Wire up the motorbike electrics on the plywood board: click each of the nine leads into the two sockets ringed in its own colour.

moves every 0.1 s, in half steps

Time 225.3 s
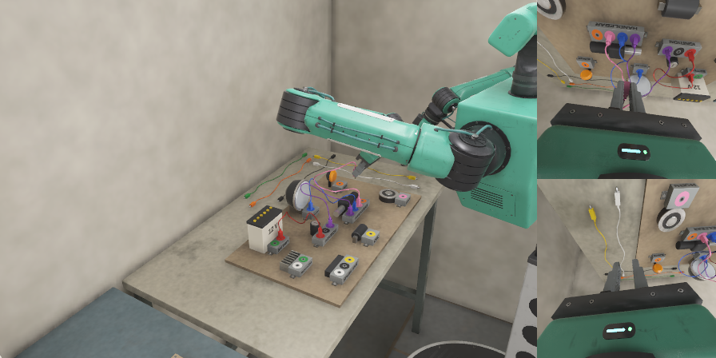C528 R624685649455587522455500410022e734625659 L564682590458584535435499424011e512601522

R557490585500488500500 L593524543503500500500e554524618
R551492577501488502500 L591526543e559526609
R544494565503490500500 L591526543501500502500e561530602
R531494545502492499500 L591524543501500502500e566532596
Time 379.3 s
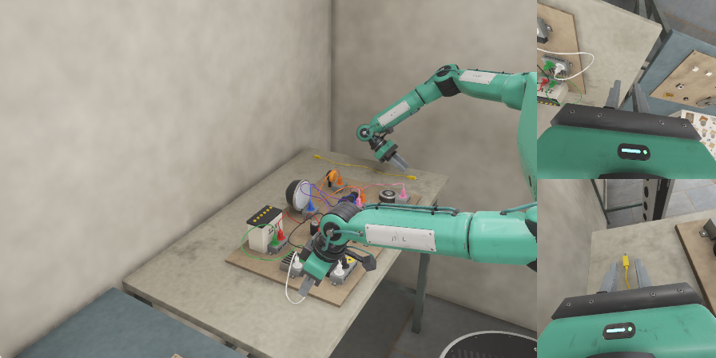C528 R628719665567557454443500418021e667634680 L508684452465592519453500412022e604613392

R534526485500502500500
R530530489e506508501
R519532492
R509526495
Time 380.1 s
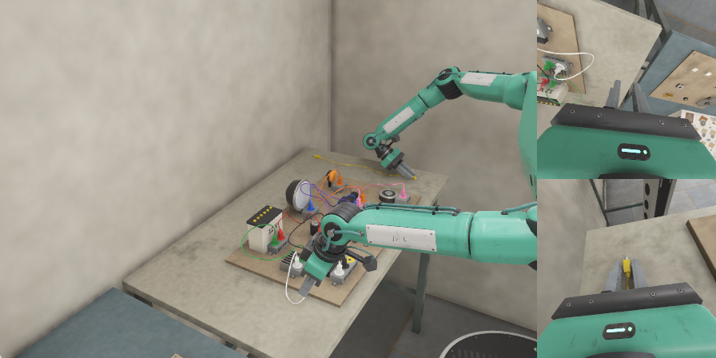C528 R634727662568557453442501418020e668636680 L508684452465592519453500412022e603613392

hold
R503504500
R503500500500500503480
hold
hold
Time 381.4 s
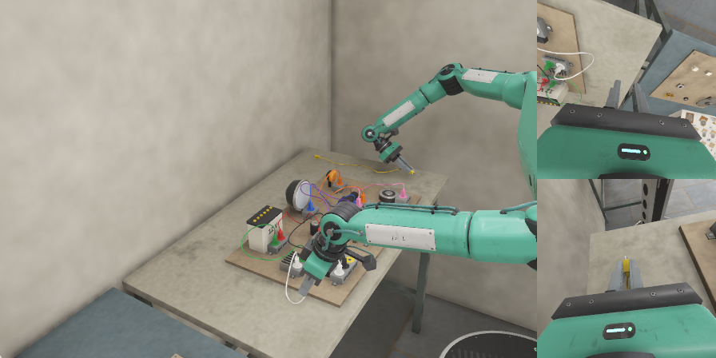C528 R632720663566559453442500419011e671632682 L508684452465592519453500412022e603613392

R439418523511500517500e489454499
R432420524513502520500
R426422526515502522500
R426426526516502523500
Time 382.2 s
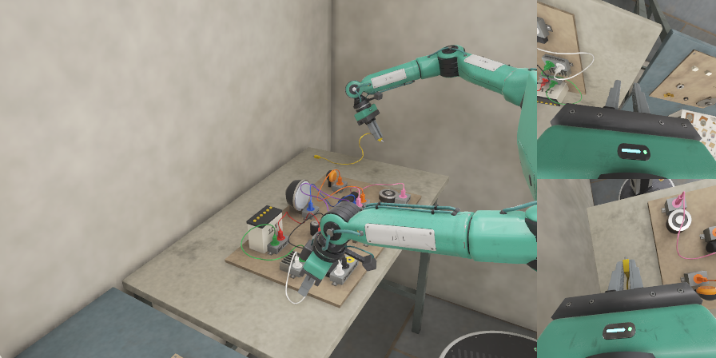C528 R599686676541586469440500420011e666614680 L508684452465592519453500412022e603613392

R419426527518502526500
R422428527518502526500
R422428527518500526500
R422426527520500525500
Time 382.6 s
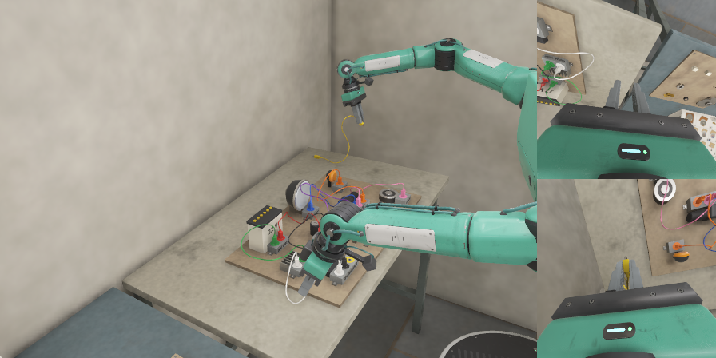C528 R581670682523595481439499421011e660607676 L508684452465592519453500412022e604613392

R418424525520502525500
R419424521518504526500e457466465
R420422512518502526500e457464462
R424420502520502525500
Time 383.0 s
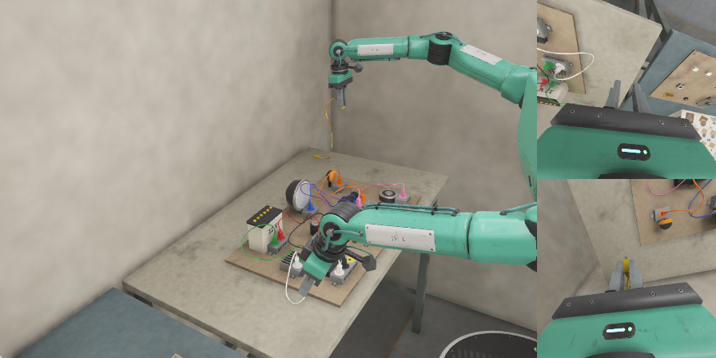C528 R563654687505600495438500422011e652600669 L508684452465592519453500412022e604613392

R428422483519504523500
R434422466516504520500 L503498500
R445426444514504517500
R457432430511506514500
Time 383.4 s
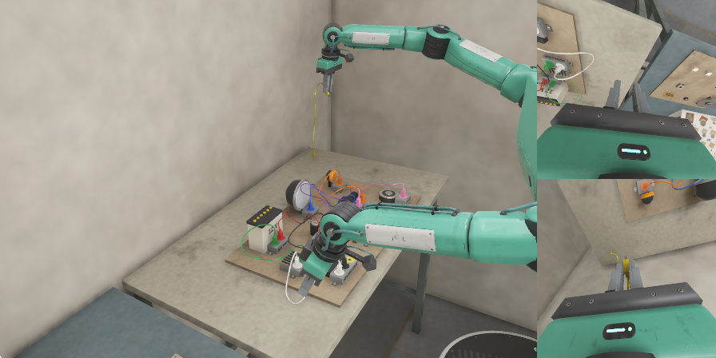C528 R548637681491599508436500423011e645592662 L508684452465592519453500412022e604613392

R468438418507506512500
R476446409505506509500
R483452406505506506500e480464462
R490456401502504503500e479464458 L502498506498500501500
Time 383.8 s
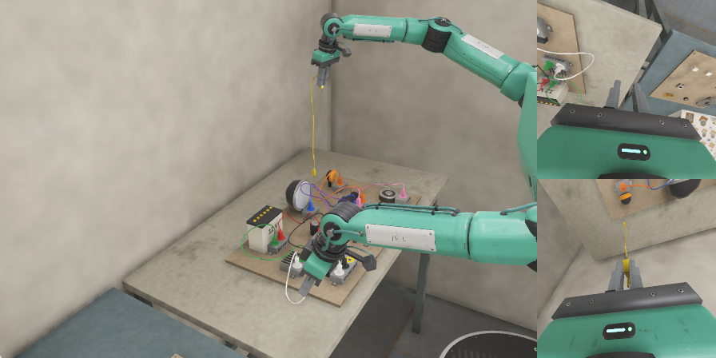C528 R541626662485598514432500427011e642584656 L508684452465592519453500412022e604613392

R494458397501504502500 L503498523500502503500
R497462400501506502500 L505498547502506506500
R497464400501506502500 L505500573506510511500
R498464399500504503500 L505502593507514512500e470496527
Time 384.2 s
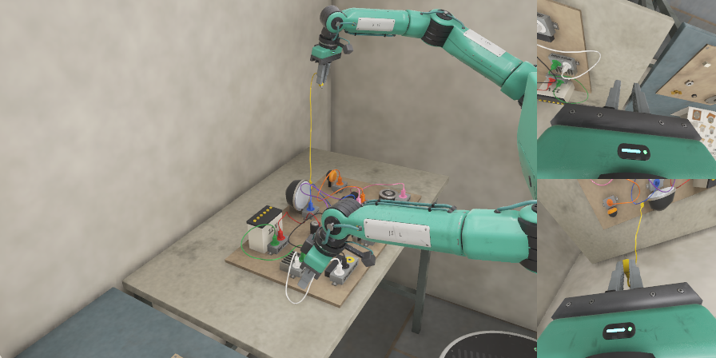C528 R538617640484597516429500429011e638578648 L508684461462590522450500413022e601613394

R500464398498504501500 L506500603508514514500e463492534
R498464399500506500500 L505500609508514514500
R497464400501506502500 L506502610510516515500
R497462397501504502500 L506502610511516514500
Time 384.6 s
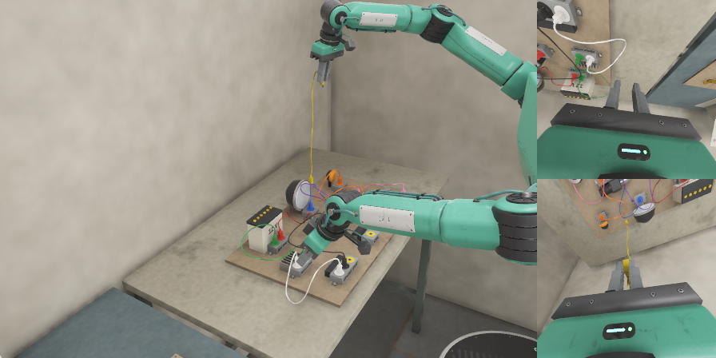C528 R536610618484597517427500432011e633572636 L509685484456584532441500419022e594612401

R499462396501504502500 L508500609511516514500e459500545
R500462398501506502500 L506500610510516512500
R498462399501506502500e474482413 L506500610510516512500
R497464400 L506502610513516513500
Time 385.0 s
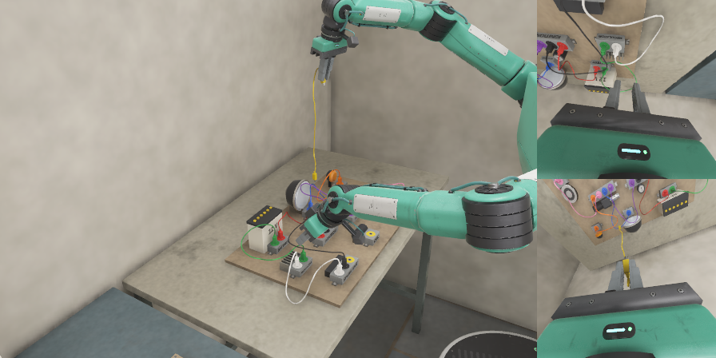C528 R535603598484597519424500435011e628568621 L510686505453578542433500426022e586613411

R497464397501504502500 L506500610513516513500
R498464399501506502500 L507502605512514511500e462514558
R500466408501506502500 L505500596512512511500
R500472423 L505500583510512510500
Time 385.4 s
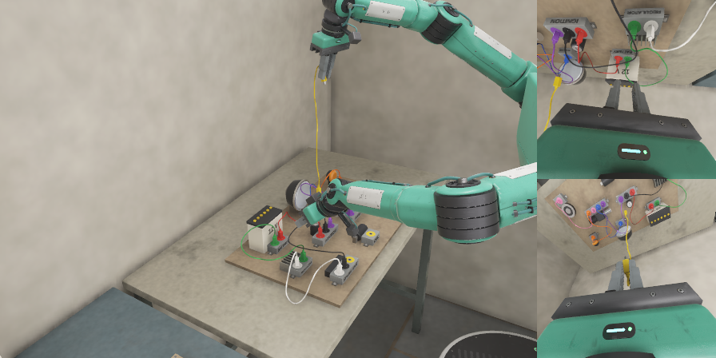C528 R533594573484597520422500438011e624566601 L511686530452568555424500435022e579617422

R502478445498502501500 L506500562508508507500
R503486465498502501500 L504498540504506505500
R503492485 L505498522
hold
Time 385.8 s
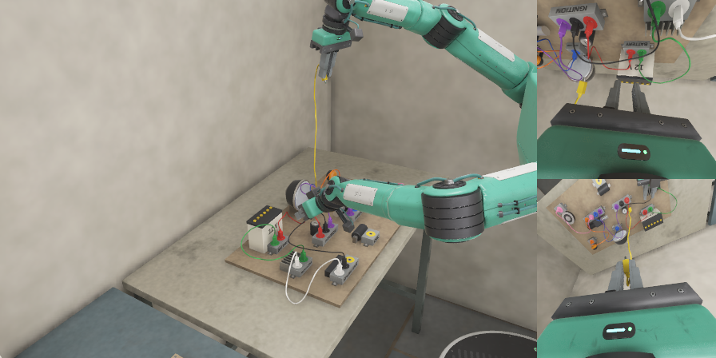C528 R532591564484597520421499439011e622567591 L511687539453565560421500438022e576620428

hold
hold
hold
hold
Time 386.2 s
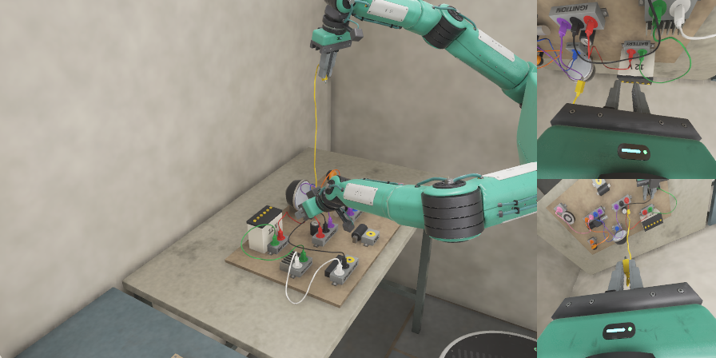C528 R532591564484597520421499439011e622567591 L511687539453565560421500438022e576620428

R507500502
hold
hold
hold
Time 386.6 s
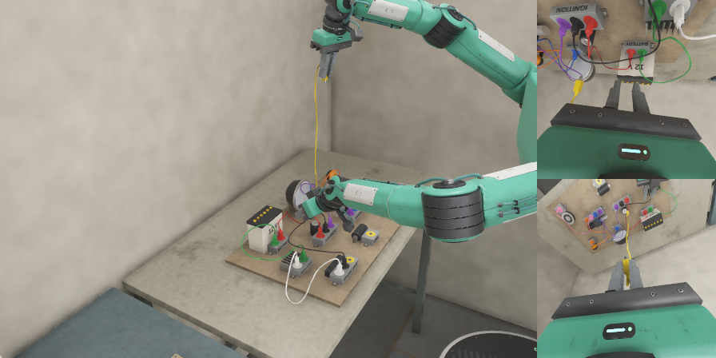C528 R532591564484597520421499439011e622567591 L511687539453565560421500438022e576620428

hold
hold
hold
hold
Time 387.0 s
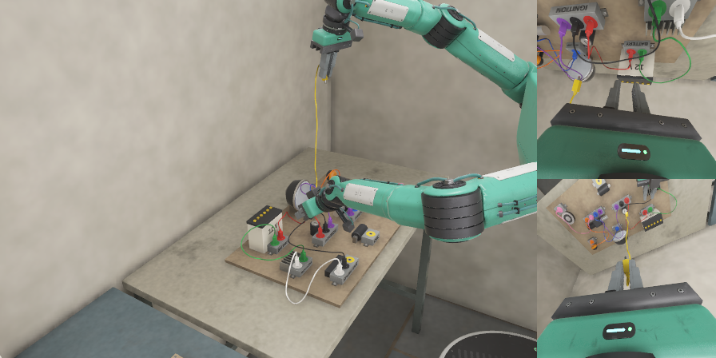C528 R532591564484597520421499439011e622567591 L511687539453565560421500438022e576620428

R505498503
hold
hold
hold
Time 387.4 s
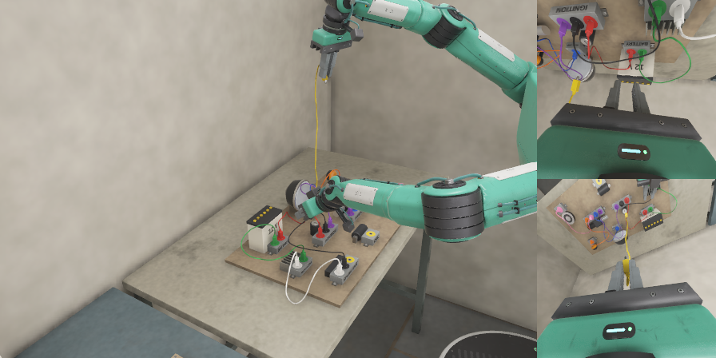C528 R532591564484597520421499439011e622567591 L511687539453565560421500438022e576620428

hold
hold
hold
hold
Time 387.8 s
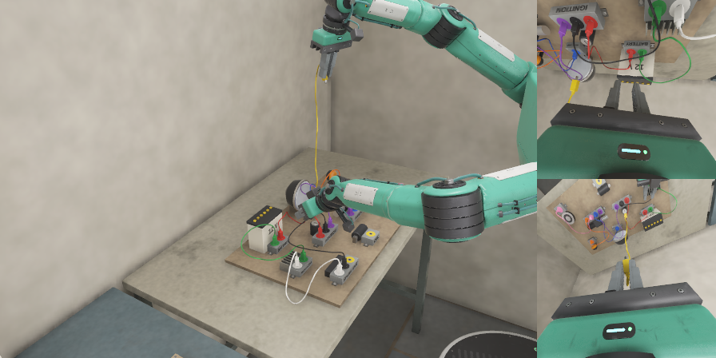C528 R532591564484597520421499439011e622567591 L511687539453565560421500438022e576620428

hold
hold
hold
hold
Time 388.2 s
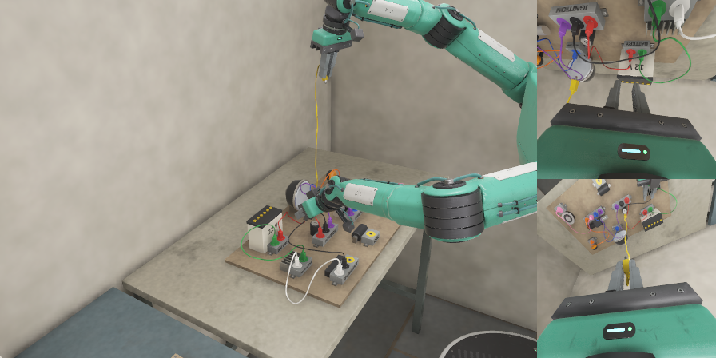C528 R532591564484597520421499439011e622567591 L511687539453565560421500438022e576620428

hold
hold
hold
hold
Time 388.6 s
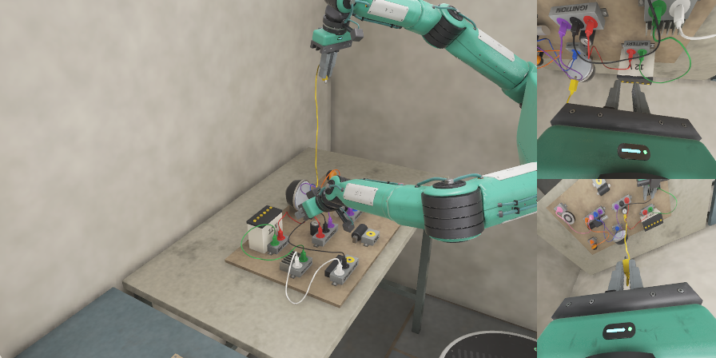C528 R532591564484597520421499439011e622567591 L511687539453565560421500438022e576620428

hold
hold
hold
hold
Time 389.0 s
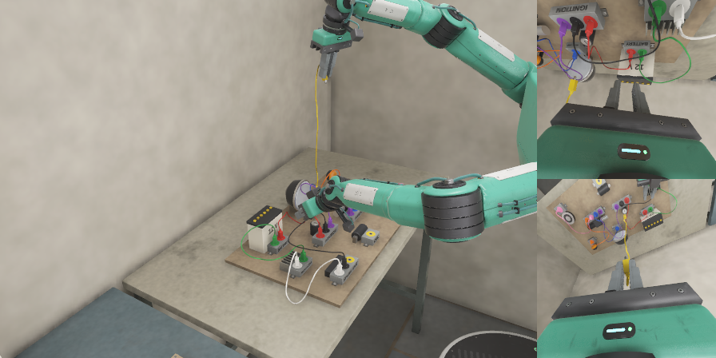C528 R532591564484597520421499439011e622567591 L511687539453565560421500438022e576620428

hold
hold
L517498512499498498520
L533496525496496495500
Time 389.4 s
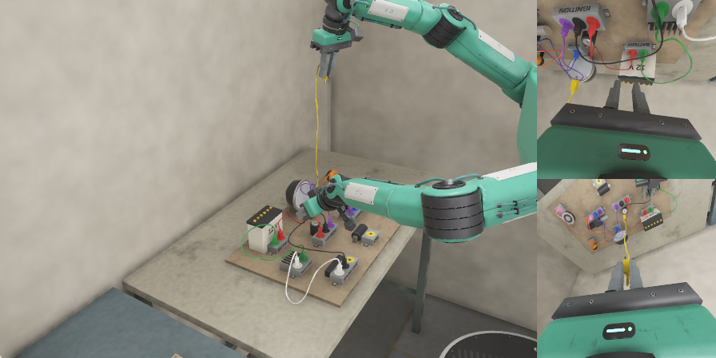C528 R532591564484597520421499439011e622567591 L512687540453565559422500438022e576620428

L546496538491496492500e487486531
L555496546487496490500
L561496554486494488500
L562498555486494488500
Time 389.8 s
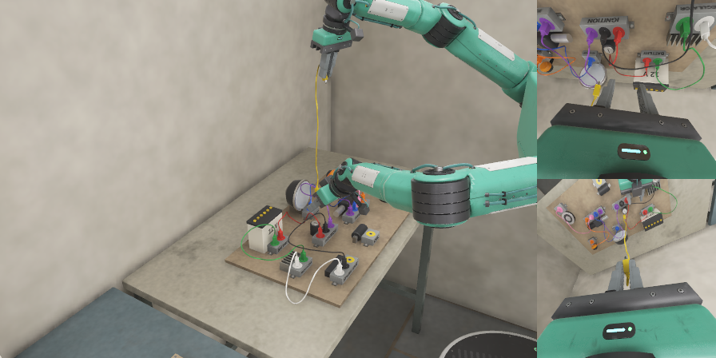C528 R532591565484597520421499439011e622567592 L525686550456574551424500435042e573617436

L556496560487494490500
L544496565488494489500e480484577
L516496562491496492500e483484575
L491496553495498497500
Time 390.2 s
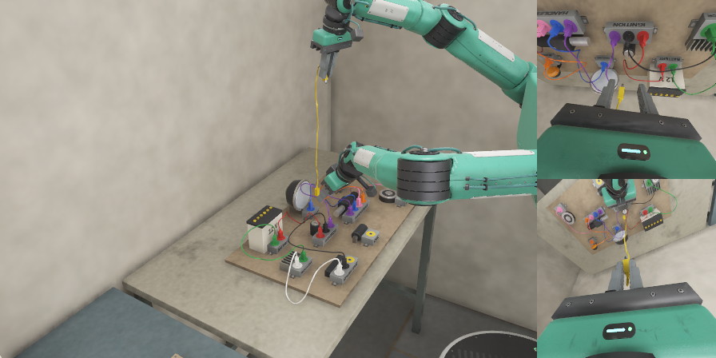C528 R532591564484597520421499439011e622567591 L531686562459580544427500432042e570614450

L482498538
L485500522
L492498509
L500496503
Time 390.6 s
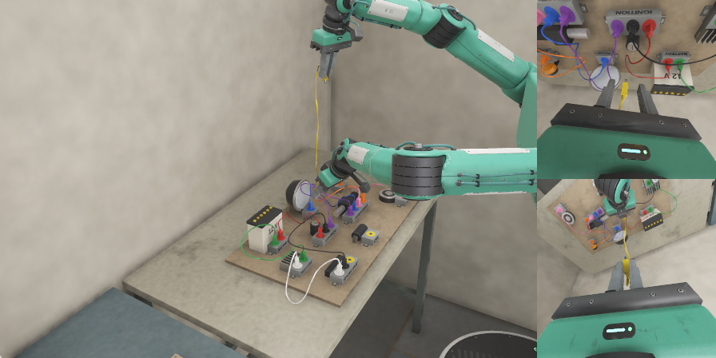C528 R532591564484597520421499439011e622567591 L528686567460581543427500432042e569614456

hold
hold
hold
L494500515500498500494
L487500526499498498482
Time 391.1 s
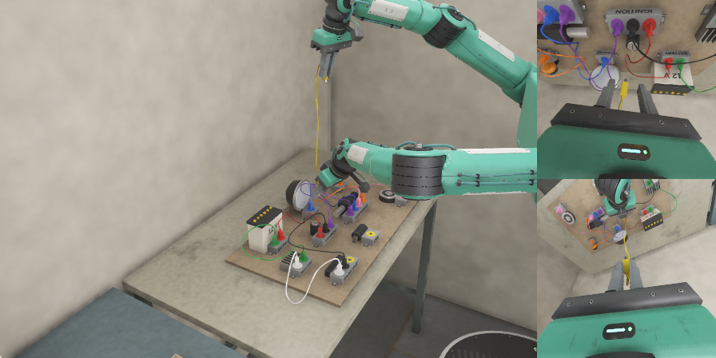C528 R532591564484597520421499439011e622567591 L527686568460581543427500432037e568615458

L492500519
hold
L503496500
L503496500501500502476
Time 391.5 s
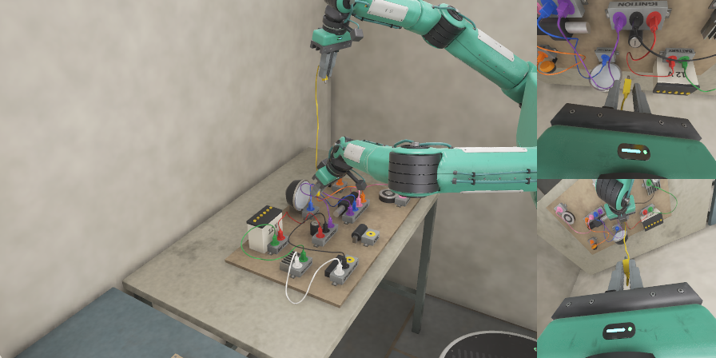C528 R532591565484597520421499439011e622567591 L526686571460581542427500431024e568615460

hold
L503500500500500500500
hold
hold
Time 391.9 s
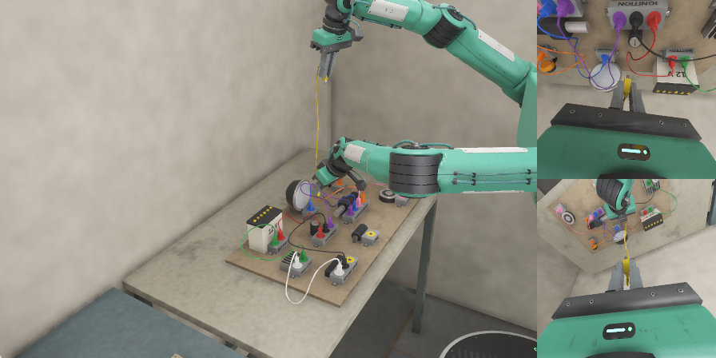C528 R532591564484597520421499439011e622567591 L526686571460581543427500431011e568615460

hold
hold
R503516495503496500500 L511496481
R503534488506492501500 L522494460500502500500
R500552477505486503500 L530494438501504502500e511488437
